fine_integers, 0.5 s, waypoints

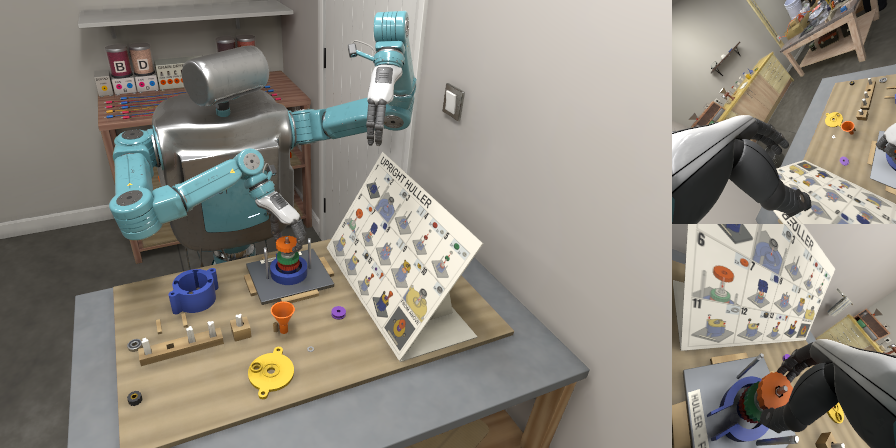R 422 75 135, 0 0 -100, 85 53 0, 51, tips 16 13 125, 24 79 125, 6 79 125. L 520 262 449, 0 1 -100, -86 50 0, 68, tips 15 -5 124, 23 -88 126, 7 -88 125. Base. Camera 1429 -210 881, -77 32 -55, 38 93 1
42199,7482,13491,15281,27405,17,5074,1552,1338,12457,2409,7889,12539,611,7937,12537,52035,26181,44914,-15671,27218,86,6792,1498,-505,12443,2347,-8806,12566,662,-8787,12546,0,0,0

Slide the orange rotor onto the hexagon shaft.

42233,7476,12951,15278,27403,21,3616,1641,2964,12250,2307,6987,12444,614,7152,12363,52029,26186,44917,-15672,27217,85,6814,1503,-531,12443,2340,-8788,12567,658,-8724,12549,2,-15,2
